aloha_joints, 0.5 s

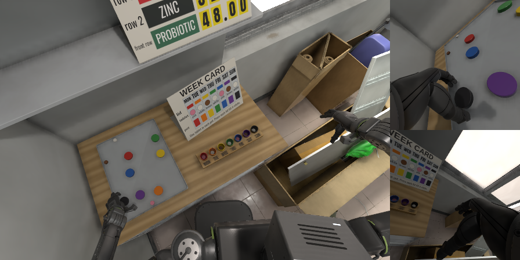R joints 156 81 -127 127 89 -81 45, 419 -314 372, 0 0 -100, 100 0 0, 81, tips 13 -10 103, 18 89 104, 3 90 105, -11 90 102, -24 88 86. L joints 84 125 -125 118 27 -30 71, 228 557 35, 0 0 -100, -80 -60 0, 64, tips 13 -1 104, 20 -77 105, 5 -78 105, -9 -34 55, -18 -33 50. Torso joints 733. Base. Camera 174 173 1009, 39 0 -92, -6 -100 -3
[1.471, 2.176, -2.189, 2.068, 0.464, -0.528, 1.233, 0.80, 0.013, -0.001, 0.104, 0.020, -0.077, 0.105, 0.005, -0.078, 0.105, -0.009, -0.034, 0.055, -0.018, -0.033, 0.050, 2.731, 1.411, -2.220, 2.222, 1.549, -1.414, 0.788, 1.00, 0.013, -0.010, 0.103, 0.018, 0.089, 0.104, 0.003, 0.090, 0.105, -0.011, 0.090, 0.102, -0.024, 0.088, 0.086, 0.733, 0.000, 0.000, 0.000]

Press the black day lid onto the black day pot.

[1.487, 2.167, -2.207, 2.061, 0.451, -0.531, 1.242, 0.78, 0.013, -0.003, 0.104, 0.020, -0.076, 0.105, 0.005, -0.076, 0.105, -0.009, -0.034, 0.055, -0.017, -0.033, 0.050, 2.731, 1.411, -2.219, 2.222, 1.549, -1.414, 0.788, 1.00, 0.013, -0.010, 0.103, 0.018, 0.089, 0.104, 0.003, 0.090, 0.105, -0.011, 0.090, 0.102, -0.024, 0.088, 0.086, 0.733, 0.000, 0.000, -0.001]
